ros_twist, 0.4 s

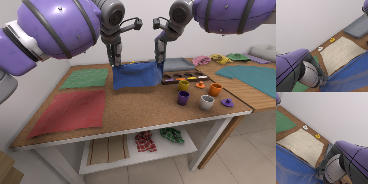R 687 -211 189, 8 0 -100, 100 0 8, 0, tips 16 35 124, 22 48 125, 7 46 123, -12 47 121. L 687 -25 189, 8 0 -100, -100 0 -8, 0, tips 12 -42 124, 21 -45 124, 2 -48 126, -13 -47 122. Base. Head -12 35. Camera 213 -18 365, 80 -16 -58, -20 -98 0

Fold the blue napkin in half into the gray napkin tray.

right_twist: {linear: {x: 0.005, y: 0.002, z: 0.006}, angular: {x: 0.02, y: -0.02, z: 0.00}}
right_gripper: {position: 0.000}
right_thumb: {thumb_x: 0.000, thumb_y: 0.000, thumb_z: 0.000}
right_index: {index_x: 0.000, index_y: 0.000, index_z: 0.000}
right_middle: {middle_x: 0.000, middle_y: 0.000, middle_z: 0.000}
right_ring: {ring_x: 0.000, ring_y: 0.000, ring_z: 0.000}
left_twist: {linear: {x: 0.006, y: 0.001, z: 0.006}, angular: {x: 0.00, y: 0.00, z: 0.00}}
left_gripper: {position: 0.000}
left_thumb: {thumb_x: 0.000, thumb_y: 0.000, thumb_z: 0.000}
left_index: {index_x: 0.000, index_y: 0.000, index_z: 0.000}
left_middle: {middle_x: 0.000, middle_y: 0.000, middle_z: 0.000}
left_ring: {ring_x: 0.000, ring_y: 0.000, ring_z: 0.000}
cmd_vel: {linear: {x: 0.000, y: 0.000}, angular: {z: 0.000}}
head: {pan: 0.00, tilt: 0.00}
